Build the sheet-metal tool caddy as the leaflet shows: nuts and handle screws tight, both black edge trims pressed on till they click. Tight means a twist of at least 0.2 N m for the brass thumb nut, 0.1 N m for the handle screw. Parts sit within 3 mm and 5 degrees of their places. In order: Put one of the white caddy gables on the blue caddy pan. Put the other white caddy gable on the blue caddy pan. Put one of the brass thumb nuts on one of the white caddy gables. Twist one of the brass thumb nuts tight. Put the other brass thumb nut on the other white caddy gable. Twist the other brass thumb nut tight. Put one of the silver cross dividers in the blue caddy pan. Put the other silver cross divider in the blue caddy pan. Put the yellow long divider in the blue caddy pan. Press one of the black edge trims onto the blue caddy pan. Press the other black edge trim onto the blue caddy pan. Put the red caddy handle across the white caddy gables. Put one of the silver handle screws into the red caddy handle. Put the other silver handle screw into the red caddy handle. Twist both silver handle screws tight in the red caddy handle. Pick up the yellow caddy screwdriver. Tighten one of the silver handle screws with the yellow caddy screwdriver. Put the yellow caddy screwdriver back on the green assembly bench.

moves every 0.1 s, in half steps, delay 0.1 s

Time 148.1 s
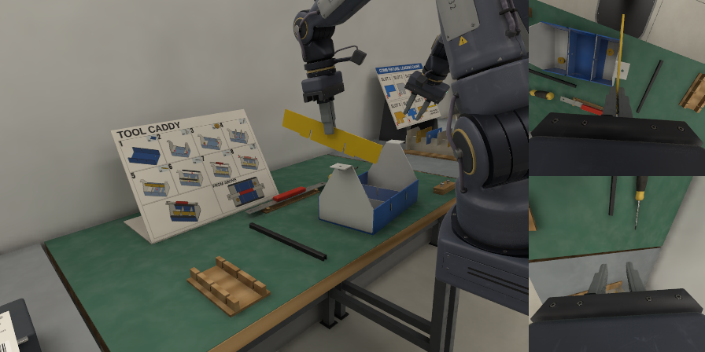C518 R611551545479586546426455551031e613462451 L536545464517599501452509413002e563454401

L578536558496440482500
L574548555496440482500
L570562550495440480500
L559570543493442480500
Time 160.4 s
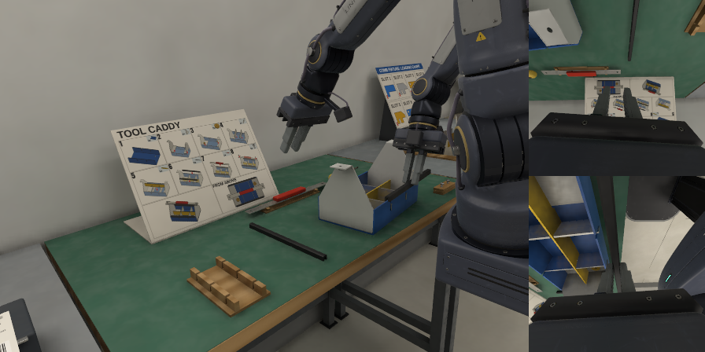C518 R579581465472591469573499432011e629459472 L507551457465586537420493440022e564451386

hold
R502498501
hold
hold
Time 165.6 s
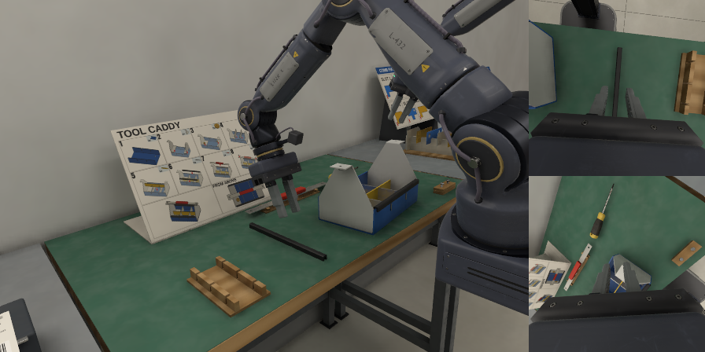C518 R589549523470589533594534495022e656451462 L505585440527591469425500434030e536478425

R509508529515492498500e479500501 L501500498
Re489500501
hold
hold
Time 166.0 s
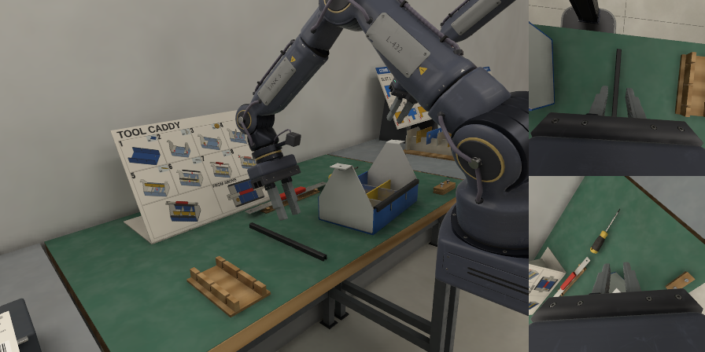C518 R591551528469587539595532503022e653451462 L505585439528591468425500434030e536479425

L494514507500500500492
L486530515
L478544521
L477548523
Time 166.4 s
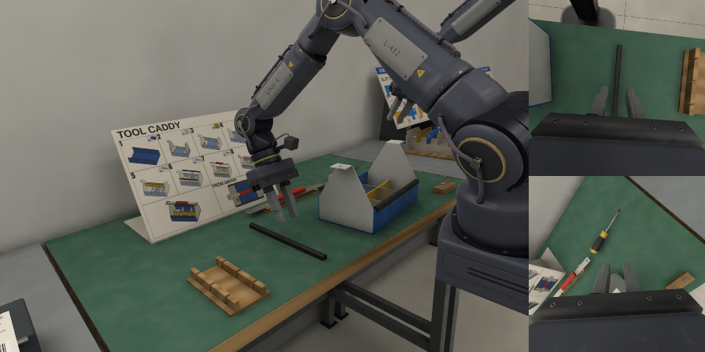C518 R591551528469587539595532503022e653451462 L503590442528591468425500434030e533484429

L486542515502498501500
L497534505
L503530497
L506526491
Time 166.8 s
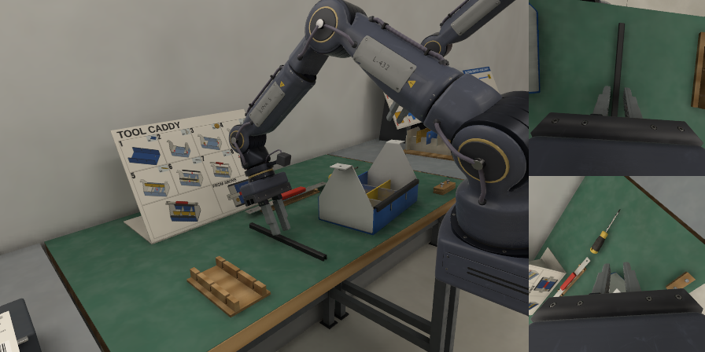C518 R591551528469587539595532503022e653451462 L500599445528591469425500433022e530491432

L506514493
hold
hold
L502498499500500500478
hold
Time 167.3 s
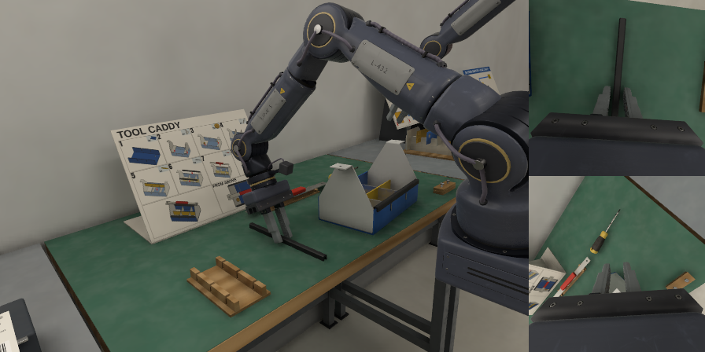C518 R591551528469587539595532503022e653451462 L501602444528591469425500433022e530492432

hold
hold
hold
hold
hold
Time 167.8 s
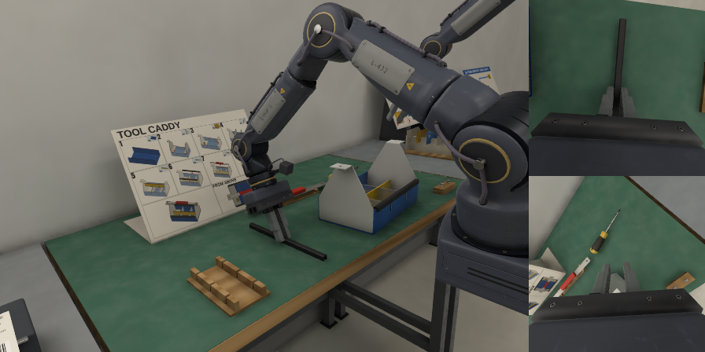C518 R591551528470587539595532503022e653451462 L501602444528591469425500433011e530492432

hold
L500474500
L499450502e516474494
L495434509501492502500
L487430524501482504500
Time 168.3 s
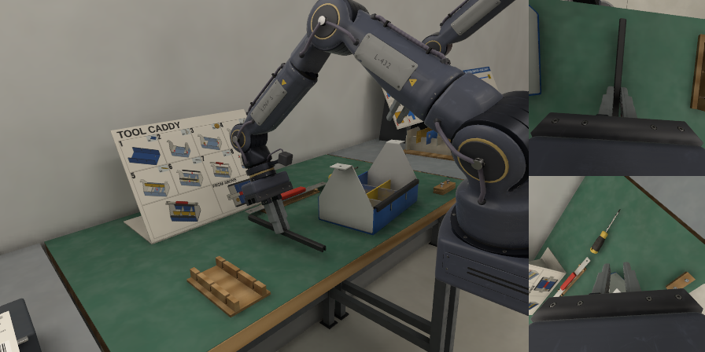C518 R591551528469587539595532503022e653451462 L501593445528591470427500431011e532486430

L477426548502466509500
L470426566503454511500
L469428583505448512500
L475432595506444510500
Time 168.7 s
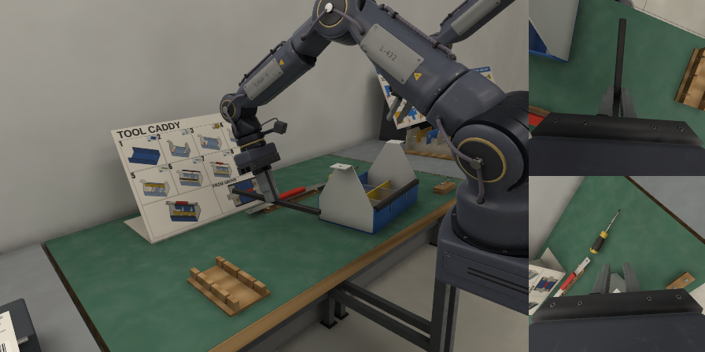C518 R591551528470587539595532503022e653451462 L495577459529594481452497412011e534484430

L489446603506444508500
L504462609507444506500
L527482609505444503500
L547502604506442502500
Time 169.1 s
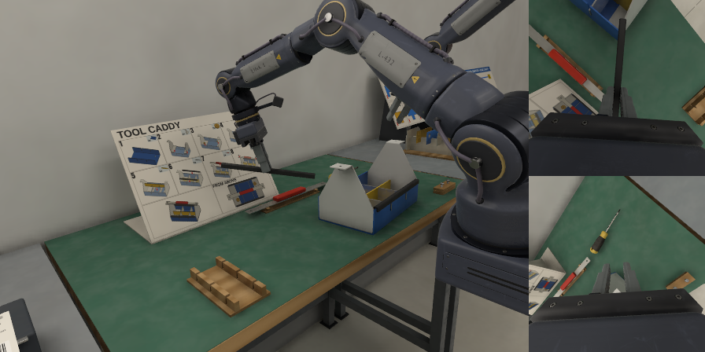C518 R591551529470587539595532503022e653451462 L495568482529596497493499400011e535489435

L568518593507442498500
L586528575507442496500e552486524
L600532554506442493500
L606528537506444493500
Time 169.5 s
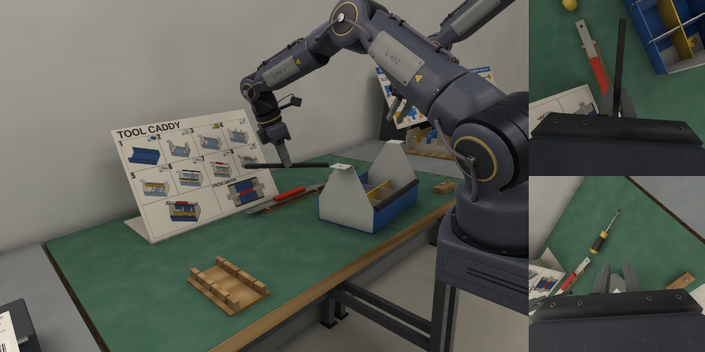C518 R591551529470587539595532503022e653452462 L514574499530594514537503407011e546486440

L608520521505446491500
L609518509506448487500
L592514496505458489500
L570514488503472490500
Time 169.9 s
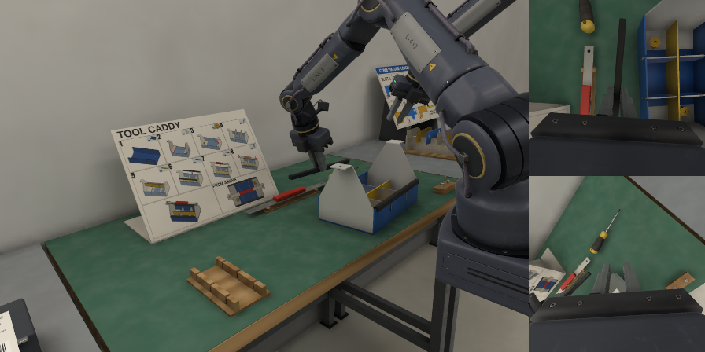C518 R591551529469587539595532503022e653452462 L536579502528591529569502428011e558476437

L550518482502486494500
L532522480
L516514486500500500500
L506504493
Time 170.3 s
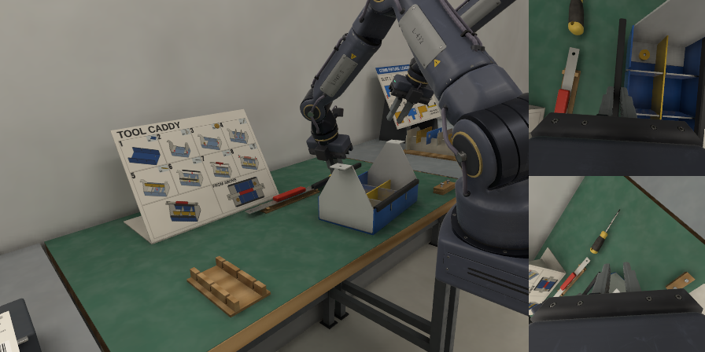C518 R591551529469587539595532503022e653452462 L544583499529590531574500432011e560474435

hold
hold
hold
L506502491
L514506485
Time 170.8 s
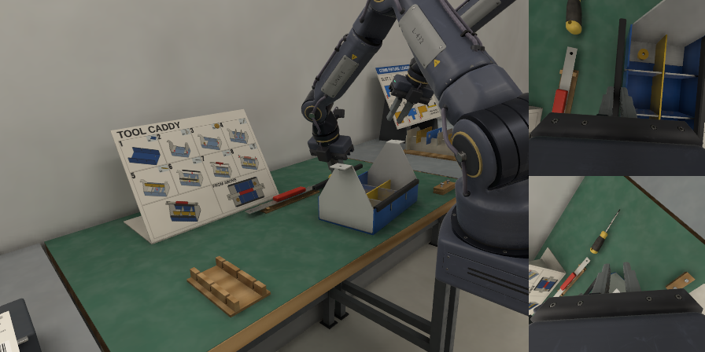C518 R591551529469587539595532503022e653452462 L544583498529591531573500432011e560474435

L518506486
L516504488
L508504492
L503506495
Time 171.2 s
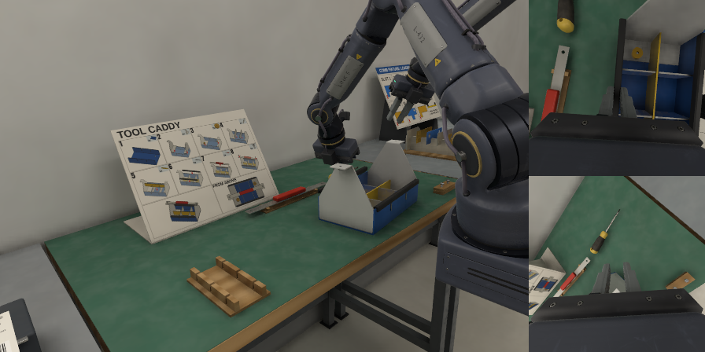C518 R591551529469587539595532503022e653452462 L547585496529591531573500432011e561473434

L501508496
L501508498
hold
hold
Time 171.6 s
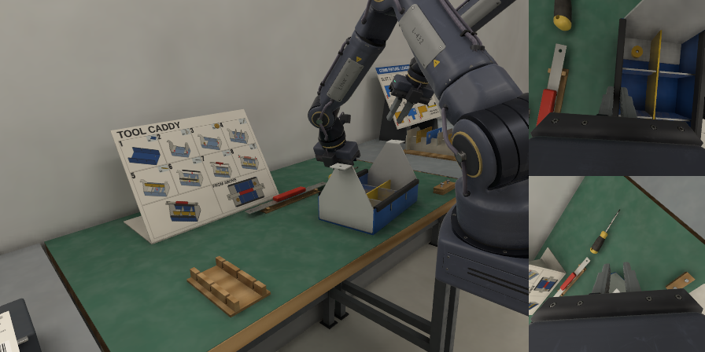C518 R591551529469587539595532503022e653452462 L548586496529591531574500432011e560474435

hold
L501502498
L501506498
L501508498
L501508498
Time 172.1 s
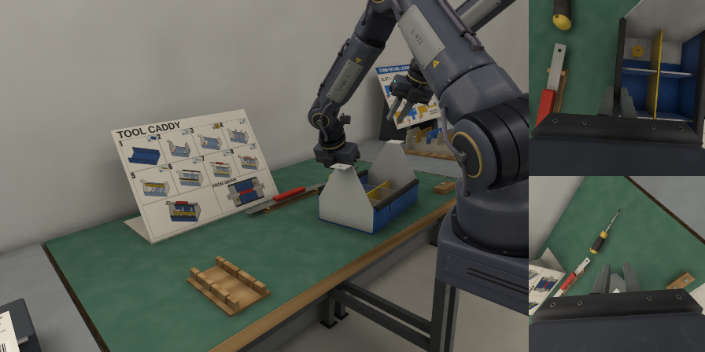C518 R591551529469587539595532503022e653452462 L547587496529591531574500432011e560475435

hold
L501506498500500500500
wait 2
L501500498
L501496498e509500505
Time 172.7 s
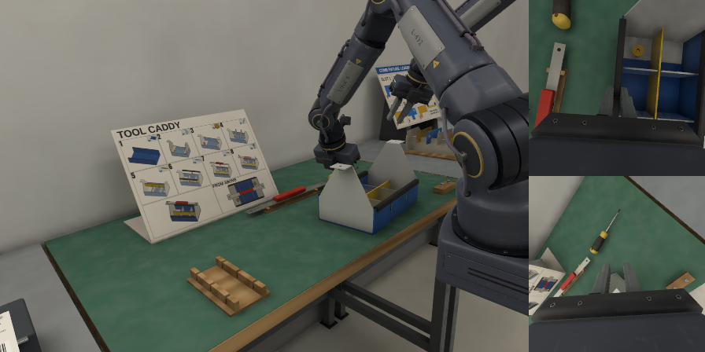C518 R591551528469587539595532503022e653452462 L547588496528591531574500432011e560475435

Le509500505
hold
hold
L501498498
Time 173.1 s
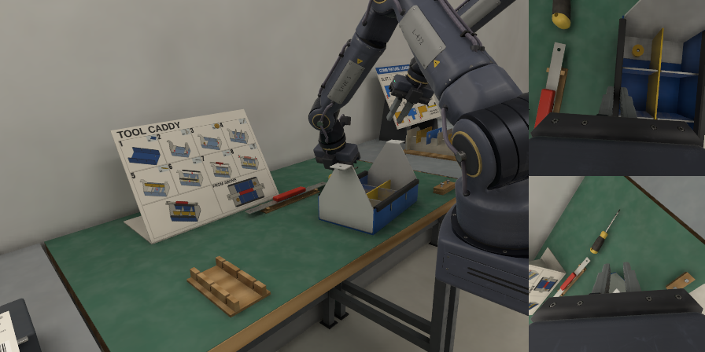C518 R591551529469587539595532503022e653451462 L547588496528591531574500432011e561475436

L501500498500500500515
L501500498500500500511
hold
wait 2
L501498498
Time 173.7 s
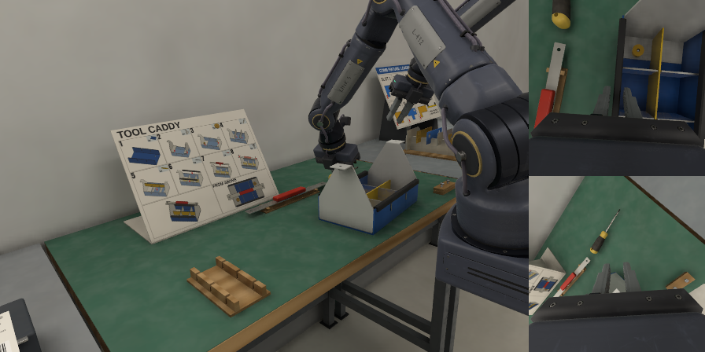C518 R591551529469587539595532503022e653451462 L547588496528591531573500432022e561475436

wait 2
L492476490
L483454485500500500524
L468446496500502500500
L450450516500506500500
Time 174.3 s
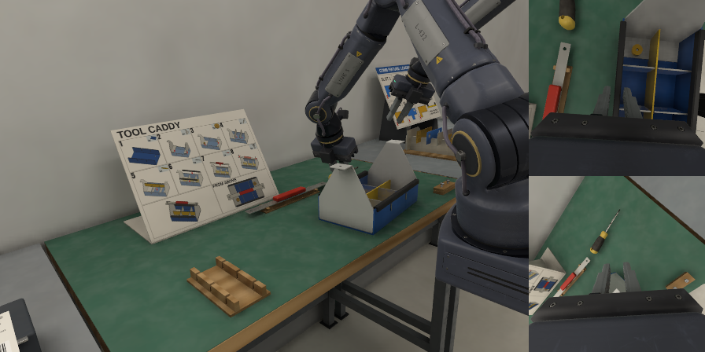C518 R591551528469587539595532503022e653451462 L543580494529591531573500432022e561471432

L432468544500508500500
L418484565500510500500
L421498570500510500500
L426504567500510500500
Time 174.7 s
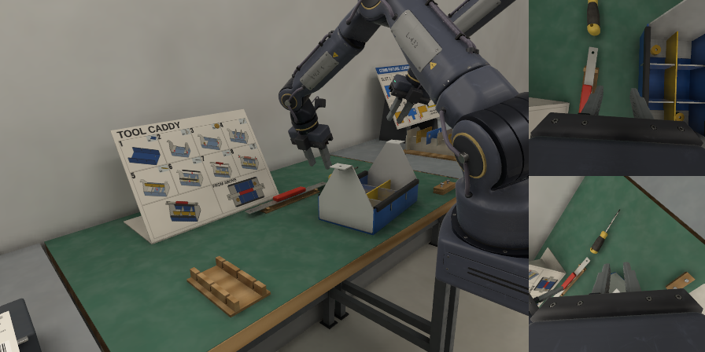C518 R591551529469587539595532503022e653451462 L527576507531591528568500427046e553482440

L442508553500508500500
L461508537502504501500
L481504518
L495500503
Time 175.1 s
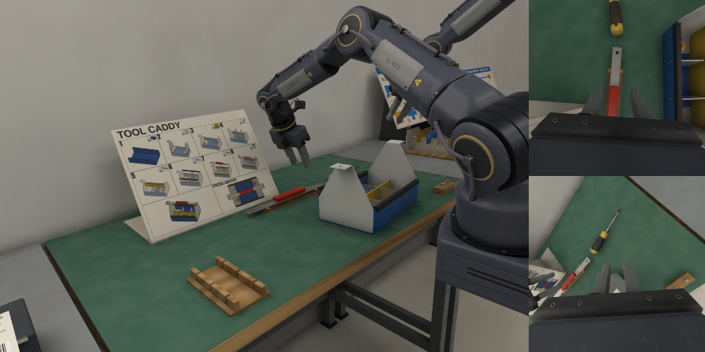C518 R591551529469587539595532503022e653451462 L518577516532591527565500424046e546493445

hold
R501498498
hold
hold
L489514489500500500492
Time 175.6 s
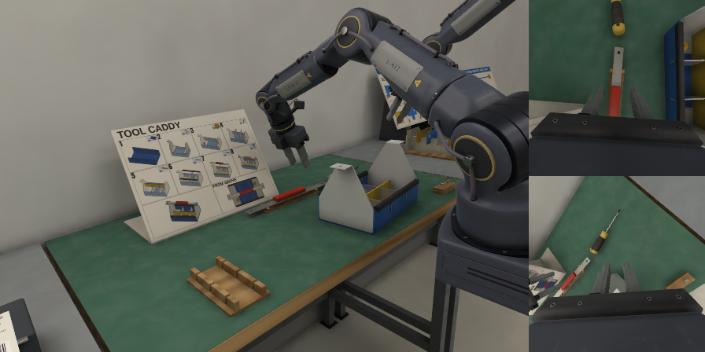C518 R591551529469587539595532503022e653451462 L518578516532591527565500424046e546493445

L475532477
L466546466
L462550463
L465548468
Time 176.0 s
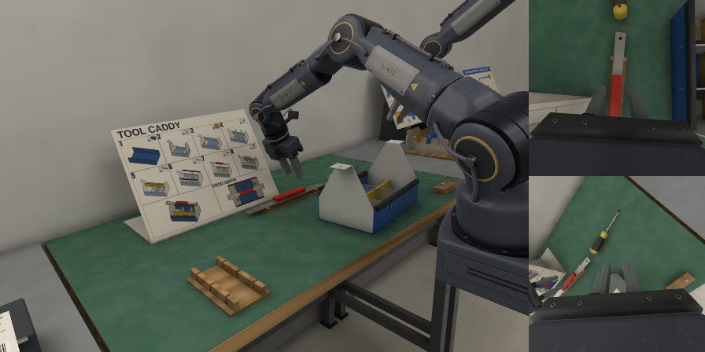C518 R591551529469587539595532503022e653451462 L511587510532591527565500424038e541497444

L476544475e481528503
L490536489e490526508
L501534498e493526511
L507532504
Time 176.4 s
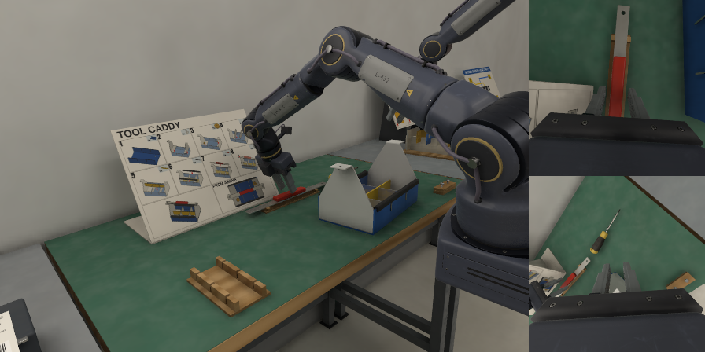C518 R591551529469587539595532503022e653451462 L508596508532591527565500424038e538502445

L509526505
L507516504
hold
hold
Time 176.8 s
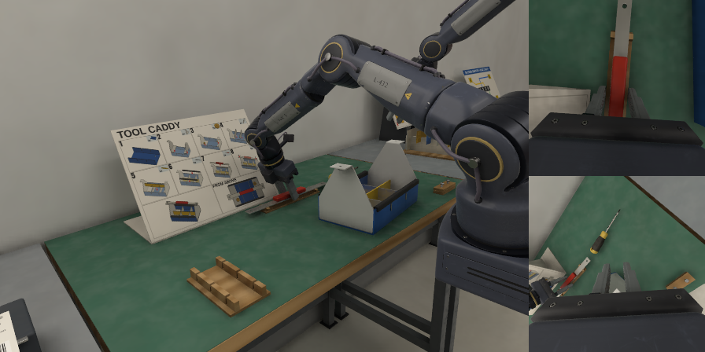C518 R591551529469587539595532503022e653451462 L509600509532591527565500424038e538505446

L501496498500500500462
hold
hold
hold
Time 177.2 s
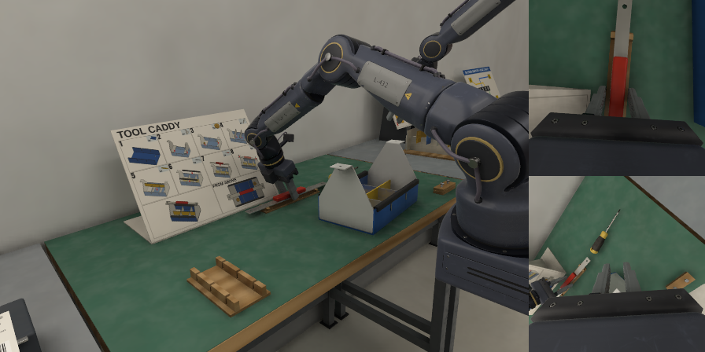C518 R591551529469587539595532503022e653451462 L509600509532591527565500424031e538505446

hold
hold
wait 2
L503476497
L502452499
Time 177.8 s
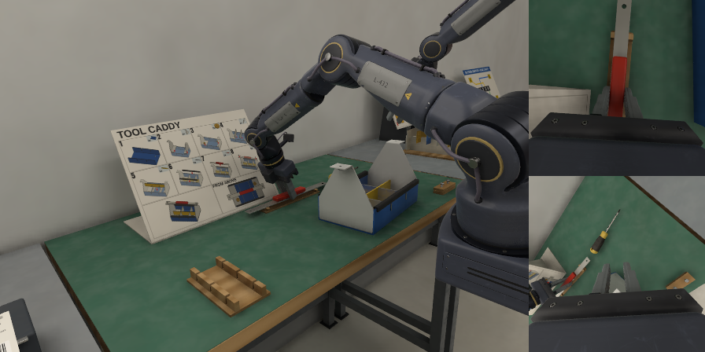C518 R591551529469587539595532503022e653451462 L509599509532591527565500424023e538503446

L506436502
L512428503
L531420500500498500500
L551416495500496500500
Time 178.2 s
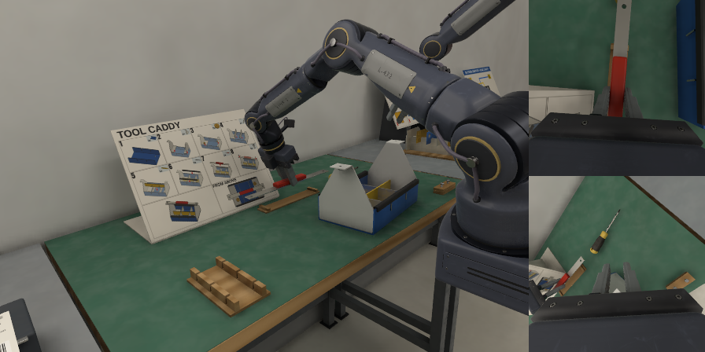C518 R591551529470587539595532503022e653451462 L511585509532591527566500425023e543493443

L571420482500494500500
L582430470e565420468
L585440461500496500500e564426461
L587448455500494500500e560430452
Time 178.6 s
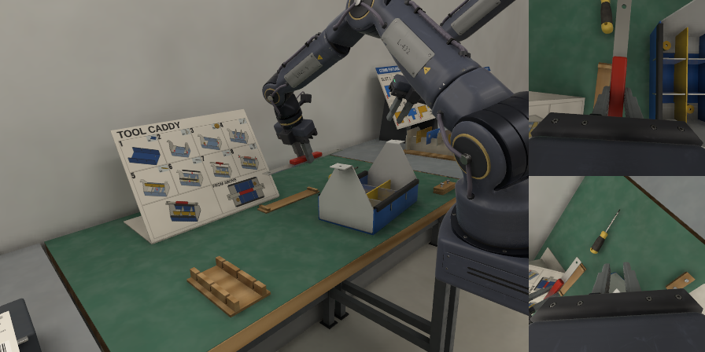C518 R591551529470587539595532503022e653451462 L527569505530591529568501427023e556475435

L590454452e558436445
L593458448499496498500e555440440
L589464445499494498500e552448437
L588468443500496500500
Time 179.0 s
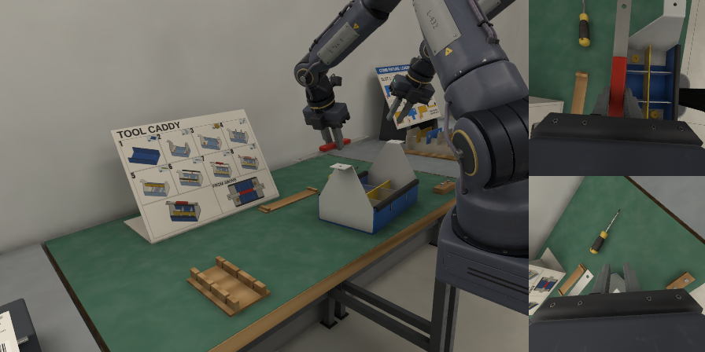C518 R591551529470587539595532503022e653451462 L546559494530591530571500430023e568461421

L576478448500496500500
L561490456
L536512474
L513530489
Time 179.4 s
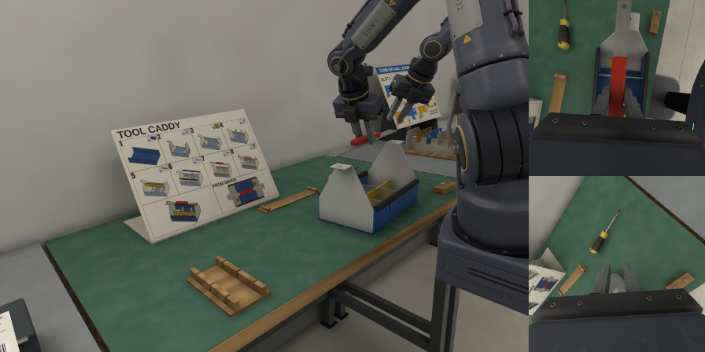C518 R591551528469587539595532503022e653451462 L561556483529590531573500432023e574456410

L503524497
hold
hold
hold
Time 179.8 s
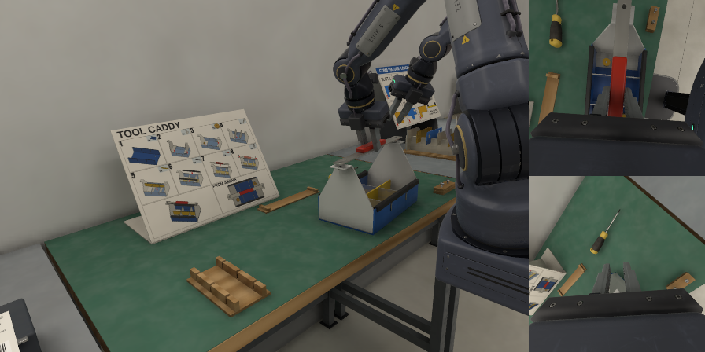C518 R591551529469587539595532503022e653451462 L562560483529591531573500432023e574456412

hold
L499502498499498502500
L499506496
L501506496
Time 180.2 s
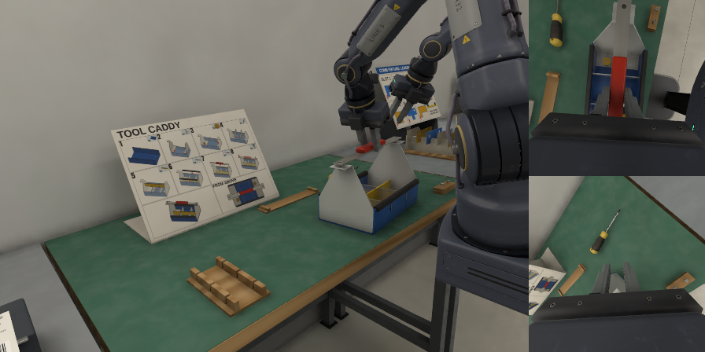C518 R591551529469587539595532503022e653451462 L562561483528591531574500433023e574456412

L501506498
L501504498
L501502498
hold
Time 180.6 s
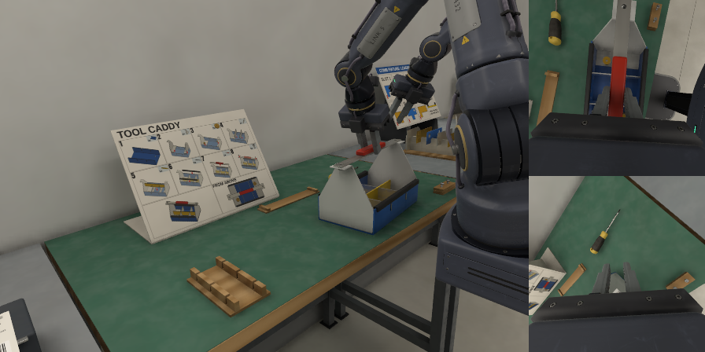C518 R591551529469587539595532503022e653451462 L562562483528591531574500433023e574457413

L501500496
hold
hold
L501500498500500500515
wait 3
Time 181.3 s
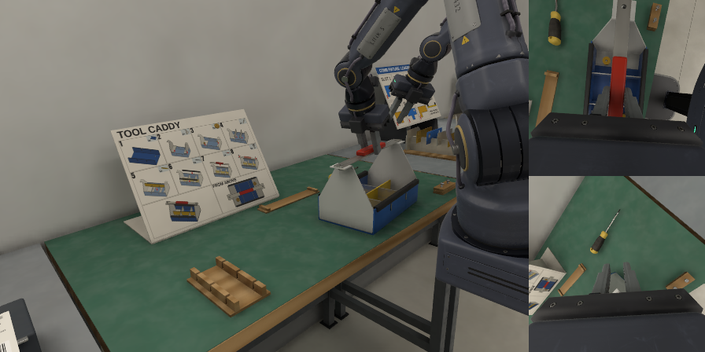C518 R591551529469587539595532503022e653451462 L562562483528591531574500433027e573457413

hold
hold
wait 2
R512516493495504497506 L494476490
R528536487489506495500 L487452480
